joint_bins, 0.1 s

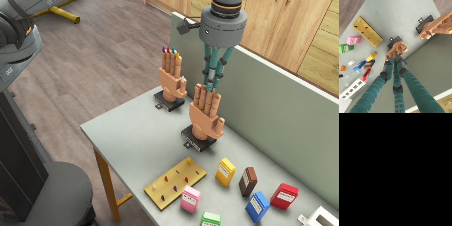R joints 15 -23 53 47 -28 95 -68, 693 31 248, 0 1 -100, -73 68 0, 13. Torso joints 829. Base. Camera 625 -529 682, -5 70 -71, 99 11 4

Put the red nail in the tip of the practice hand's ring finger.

125 132 127 124 125 135 124 26 128 128 128 128
